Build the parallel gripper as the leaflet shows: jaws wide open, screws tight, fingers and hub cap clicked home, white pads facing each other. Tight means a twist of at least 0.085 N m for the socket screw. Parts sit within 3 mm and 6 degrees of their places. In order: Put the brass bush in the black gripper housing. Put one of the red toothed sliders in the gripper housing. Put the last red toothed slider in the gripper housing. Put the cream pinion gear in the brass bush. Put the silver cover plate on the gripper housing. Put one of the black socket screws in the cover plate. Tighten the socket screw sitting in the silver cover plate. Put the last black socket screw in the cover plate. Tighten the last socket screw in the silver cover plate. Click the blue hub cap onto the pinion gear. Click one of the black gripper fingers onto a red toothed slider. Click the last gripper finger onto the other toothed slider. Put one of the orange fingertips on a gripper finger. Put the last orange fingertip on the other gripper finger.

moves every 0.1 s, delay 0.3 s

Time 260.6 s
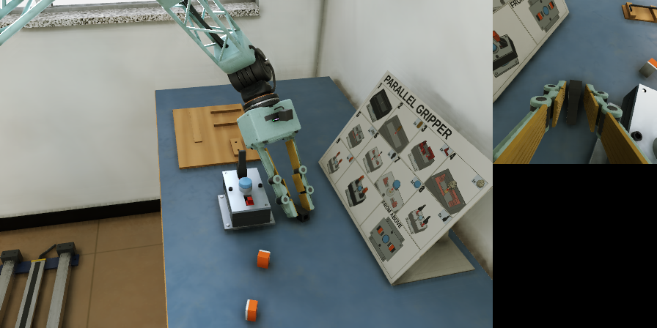C537 R528673436534572440413499450034e434527436

hold
hold
hold
R500499500
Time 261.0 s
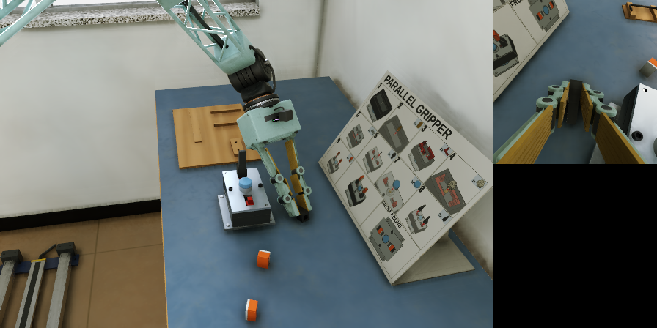C537 R528673436534572440413500450021e434527436

R500492500499499501500
R500483500497496503500
R499474500492489511500
R499470500487482518500
R499470500485479522500
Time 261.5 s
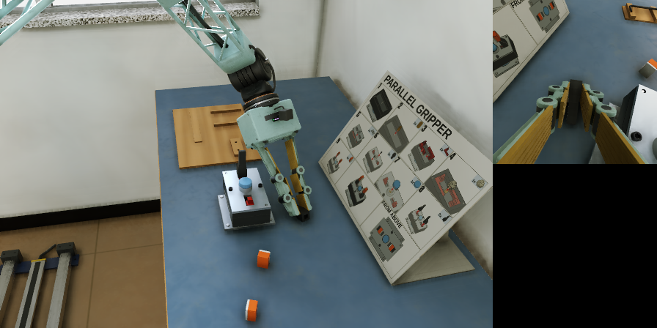C537 R528671436534572440414498449021e433525435

R498473500484479523500
R497476500484479523500
R496478500484479523500
R495479500484479524500
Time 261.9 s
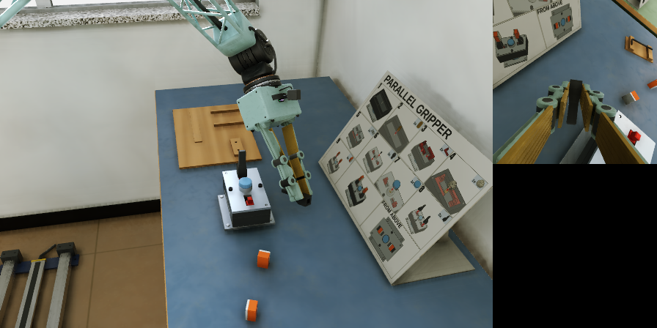C537 R527658436532570436437466430021e431520434

R494480500484479525500
R492481499484479526500
R490482499484480527500
R487484498484480529500
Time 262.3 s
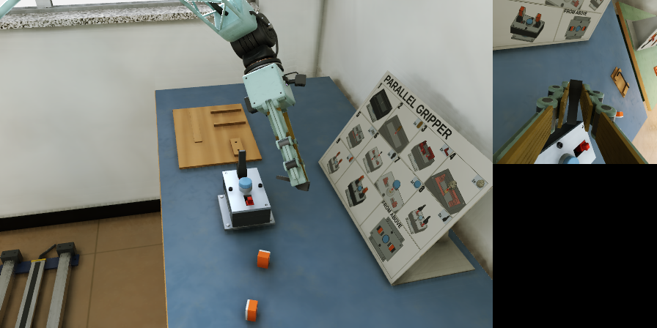C537 R525648436529567431482433428021e429519435

R484487497484479530500
R482489497484479531500
R479493497485479533500
R476498496485479534500
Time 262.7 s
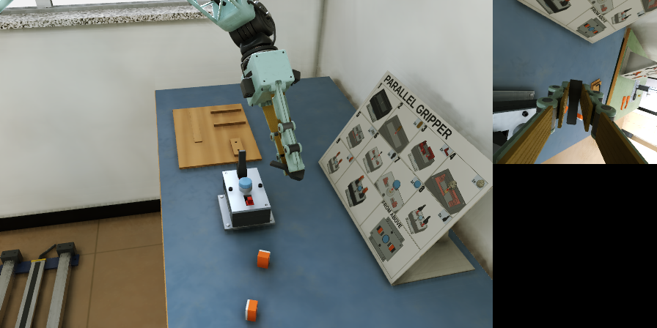C537 R520640436525562426535423447021e426518437

R473501495485480535500
R471504495485480536500
R473514495486481536500
R475524496487483535500
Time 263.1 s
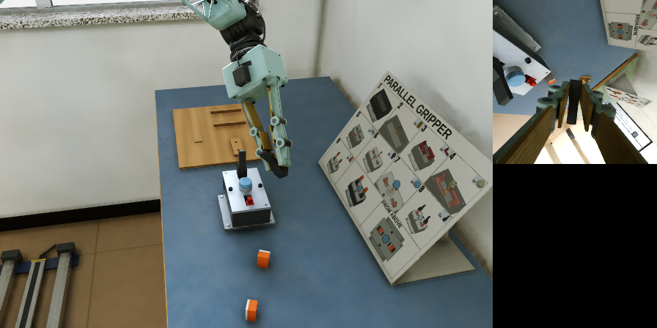C537 R510638434522557420582446484021e423517439

R483527498491489525500
R493523499496497511500
R499514499
hold
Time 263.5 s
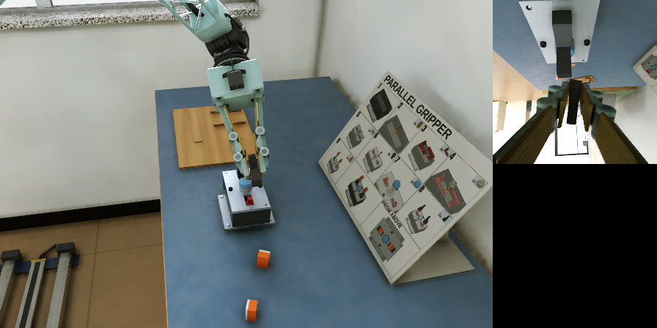C537 R499645432518550415598495517021e423522445

hold
R500499500501499500500
hold
hold
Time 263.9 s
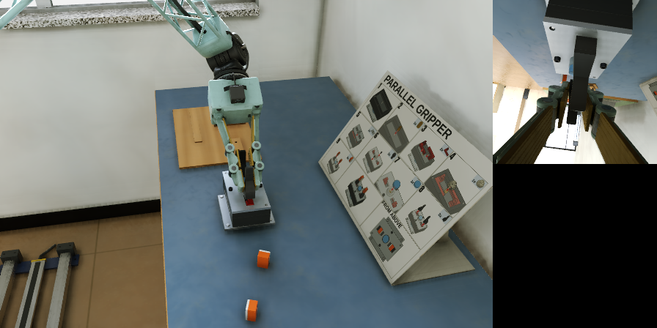C537 R498650432515549414598500518021e424525446

R500503500
R500506500498500500500
R501508500
R500509500
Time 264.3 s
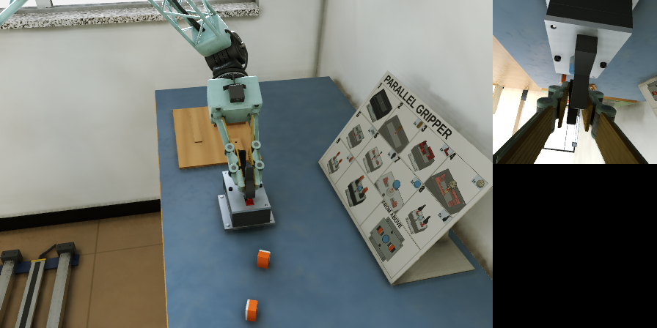C537 R498650432516550415598500519021e424525445

R500509500500500499500
R500507500
R500506500
R500506500
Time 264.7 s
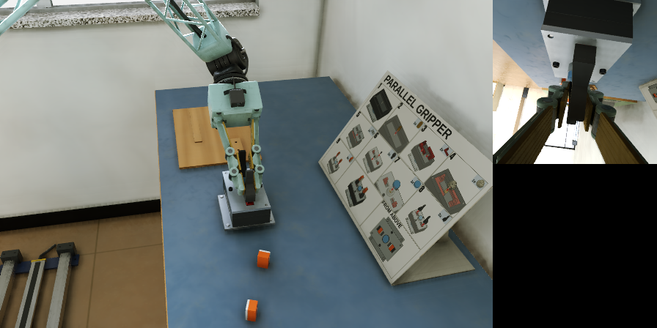C537 R498653432516548414598500518021e426529447

R500507500
R500508500
hold
hold
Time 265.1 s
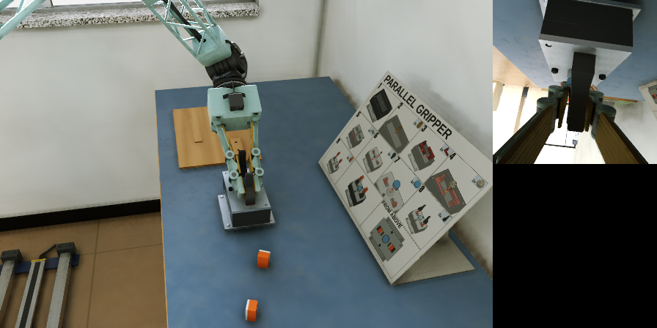C537 R498655432517547413598500518021e426530448

R500505499
R500502499
R500500499502500501500
R500498500
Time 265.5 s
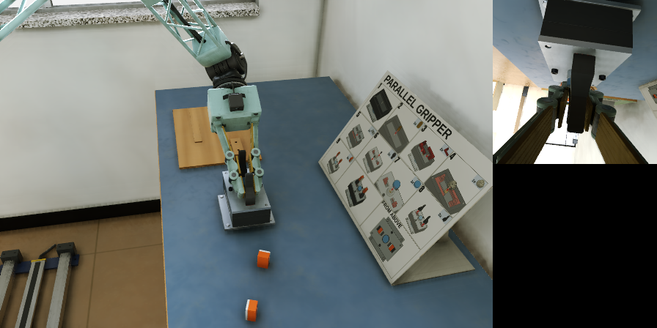C537 R498655432517547413598499518021e426530448

hold
hold
R500499500500500500510
R500499500500500500508
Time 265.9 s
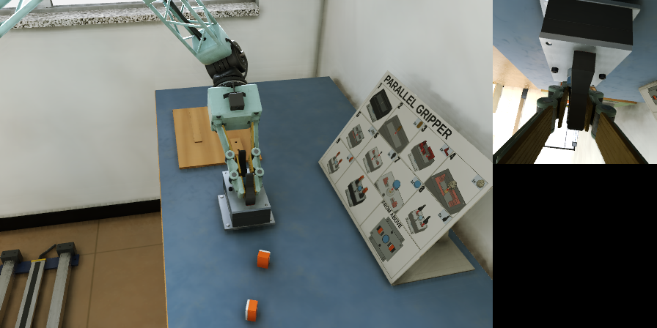C537 R498654432516548414598500519021e426529447

hold
hold
hold
hold
hold
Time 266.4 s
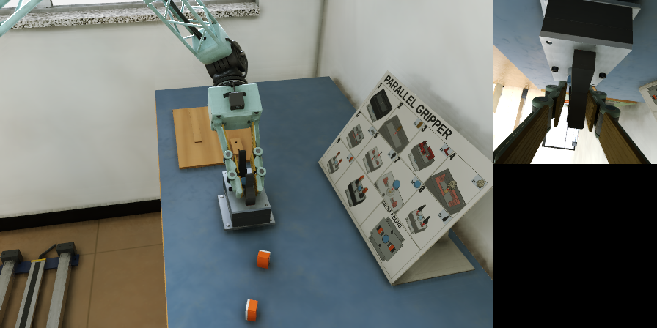C537 R498654432516548414598500519029e426528447

hold
R499494504
R498488509
R497483513
R497481514
R497478512
R499475507500501499500
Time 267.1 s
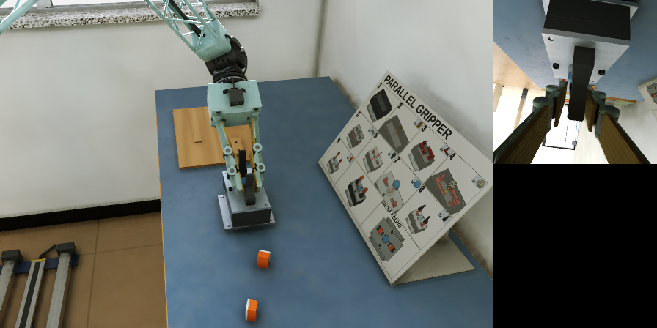C537 R498650434516548414598500519029e423527448

R500473492503503495500
R499474475508506490508
R499482459514510484500
R499494451520514479500
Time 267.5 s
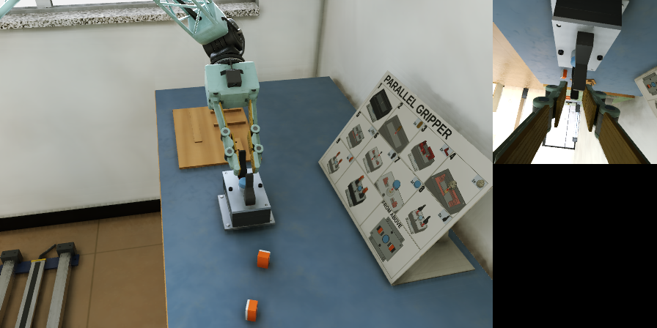C537 R497640438516549414598498518029e420520445

R499500448523518477500
R498500450526522477500
R499501452527524478500
R499501453527526480500
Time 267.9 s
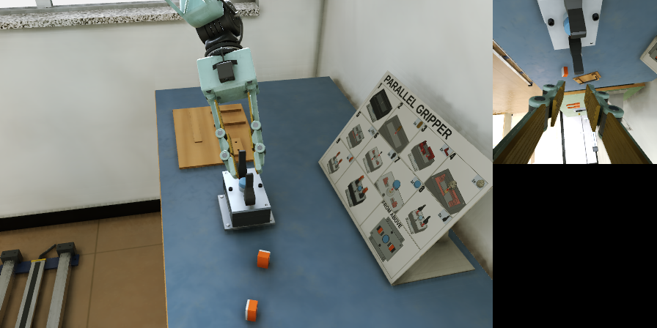C537 R497635419519563424595469497037e416497425

R499504454528527482500
R499506455527528485500
R500510456526529487500
R501514459525529490500
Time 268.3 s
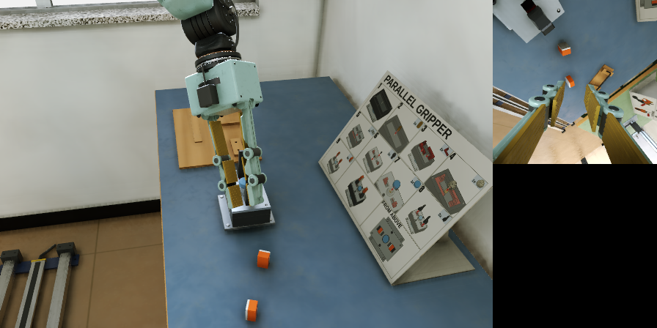C537 R496636398519582445570449449037e410479398

R501521461524528492500
R502528464524528494500
R503535471522526496500
R503537479518522498500
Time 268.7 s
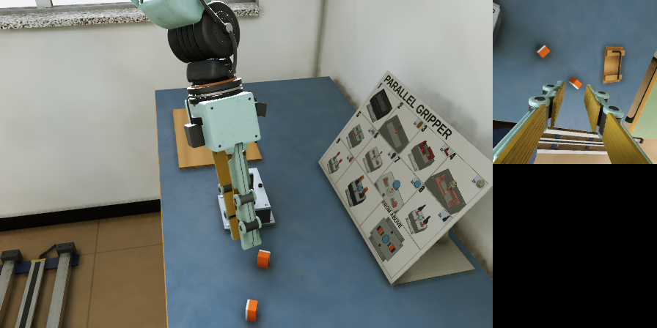C537 R496642379518594471528467410037e409472376

R503533488513516499500
R502523494507509500500
R501512499503504500500
hold
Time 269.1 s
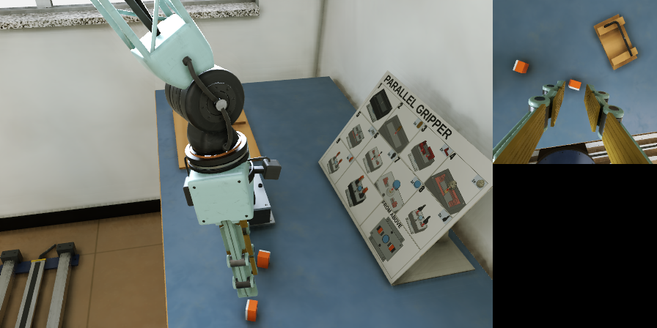C537 R497657368517598493490495401037e419476362

hold
hold
hold
R500507500501501500500
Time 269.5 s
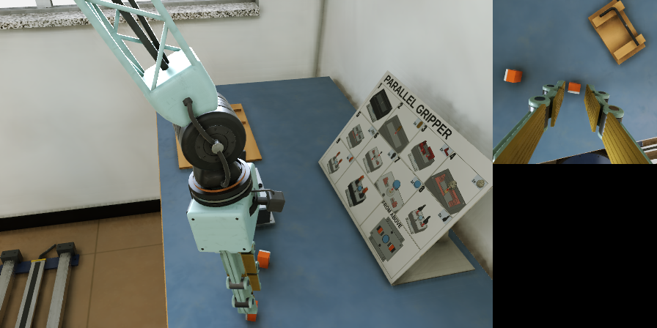C537 R498661367517599497484500401037e421478361

R501514501501502500500
R502517501500502500500
R501515501
R501512499
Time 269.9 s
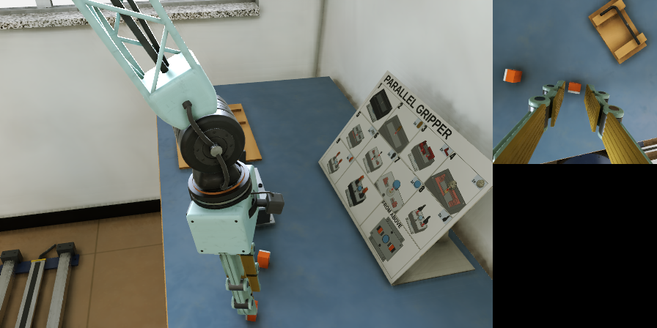C537 R498665367517599497483500401037e424480361

R501509499
R501504500
hold
hold
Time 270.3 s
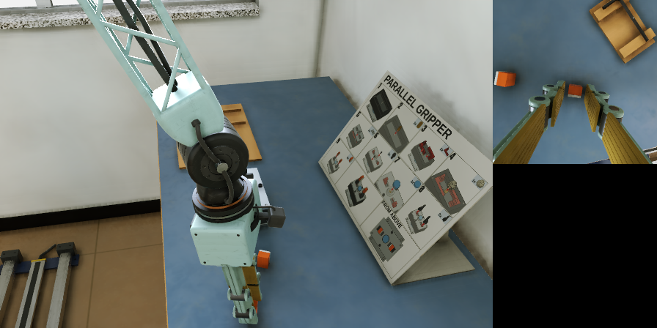C537 R499670367517599497482500402037e428483362

hold
R500500500500500500463
hold
hold
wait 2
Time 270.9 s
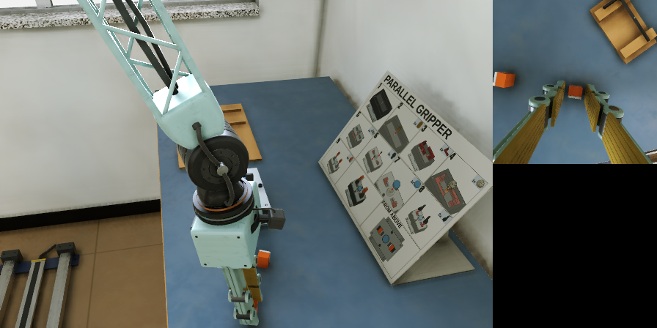C537 R499670367517599497482500402037e428484362

hold
R499496500
R500488500500499500500
R500476501500495500500
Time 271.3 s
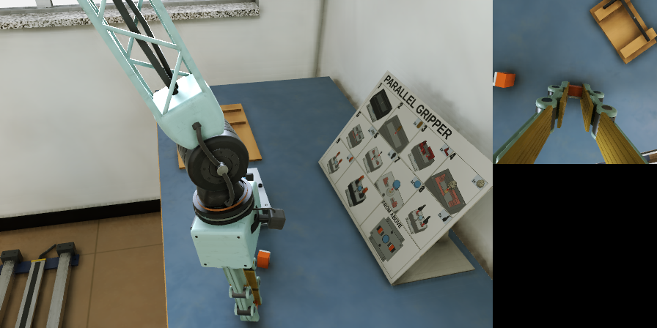C537 R499670367517599497482500402022e428484362

R500464504499489502500
R499455510499482503500
R500451519499475504500
R499453530499470504500
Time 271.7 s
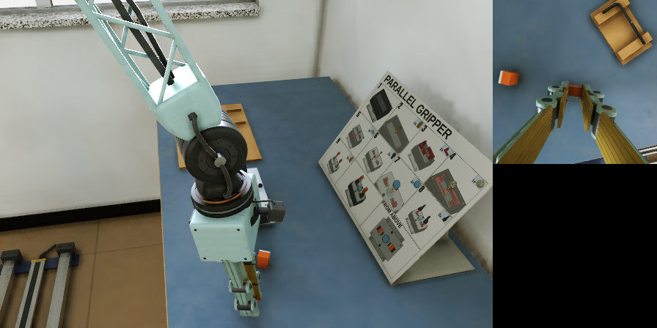C537 R499663367517598498488500401022e421478361

R499461541499466504500
R498471550500463504500
R498480555501461504500
R498487558502460503500
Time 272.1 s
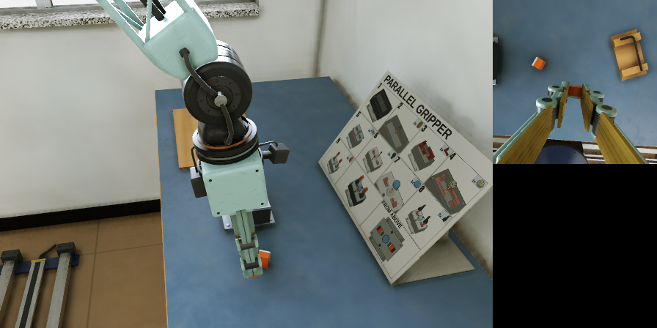C537 R498642378513599501528497404022e409470364

R498491559504460502500
R497493560505460502500
R497493560505461501500
R497494560505464500500
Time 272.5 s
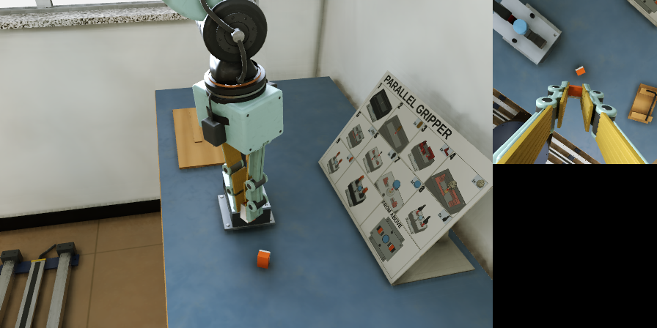C537 R497633402506600505577499436022e408471374

R497494560506467500500
R497496557506472499500
R497500550505479499500
R498505537504486500500
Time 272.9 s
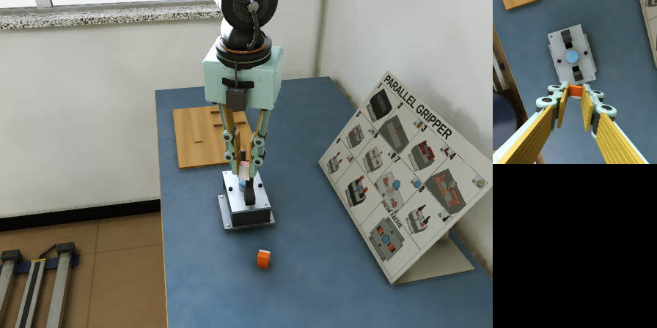C537 R496630428500599511599501488022e410474384

R499509521503492500500
R500508509503496500500
hold
hold
